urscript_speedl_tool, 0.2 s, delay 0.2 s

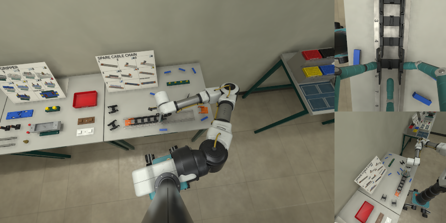R -32 1033 361, 0 100 0, 36 0 93, 45, tips 0 -36 199, 30 18 200, -14 8 196. Base. Camera 1095, 0 93 36, 100 0 0

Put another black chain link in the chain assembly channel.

speedl(in_tool([0.001, -0.002, 0.047, -0.02, 0.01, 0.00]), a=5)
rq_move(212)
set_thumb([0.000, 0.000, 0.000])
set_index([0.000, 0.000, 0.000])
set_middle([0.000, 0.000, 0.000])
set_base([0.000, 0.000, 0.00])
